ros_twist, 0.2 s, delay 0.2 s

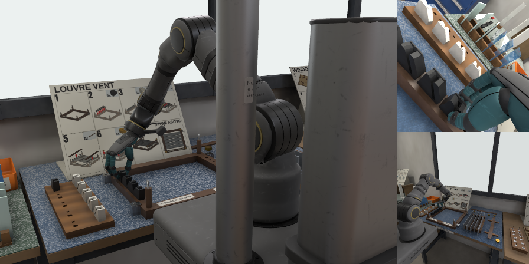R 498 140 40, 0 1 -100, -7 100 1, 11, tips 13 27 104, 17 51 105, 4 50 105. Base. Camera -446 440 421, 83 -49 -26, -51 -86 -1

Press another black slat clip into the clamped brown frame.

twist: {linear: {x: 0.000, y: 0.004, z: -0.003}, angular: {x: 0.00, y: 0.00, z: 0.00}}
gripper: {position: 0.014}
thumb: {thumb_x: -0.005, thumb_y: -0.083, thumb_z: 0.026}
index: {index_x: 0.003, index_y: 0.056, index_z: 0.016}
middle: {middle_x: -0.001, middle_y: 0.040, middle_z: 0.014}
cmd_vel: {linear: {x: 0.000, y: 0.000}, angular: {z: 0.00}}
